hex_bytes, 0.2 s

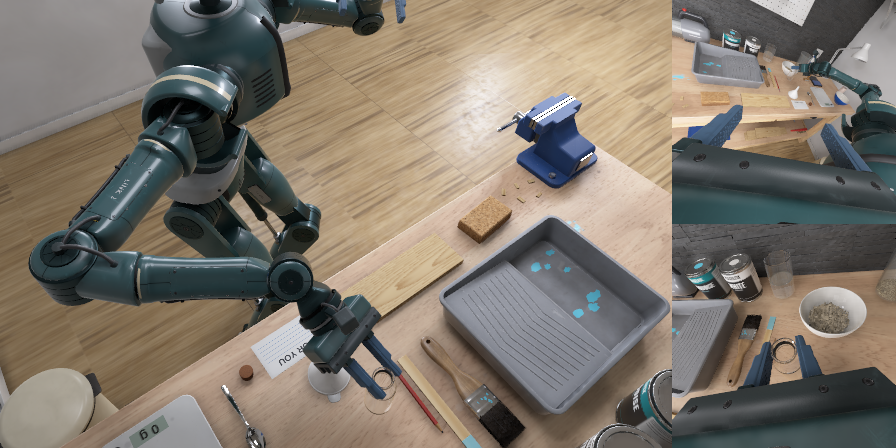R 71 716 271, 65 58 -49, -60 -2 -80, 32. L 71 504 921, 7 40 -91, -96 -23 -18, 110. Camera 871, 0 79 62, 100 0 0

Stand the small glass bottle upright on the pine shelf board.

7DC6177B19C68026B6FEE800800800800800800000
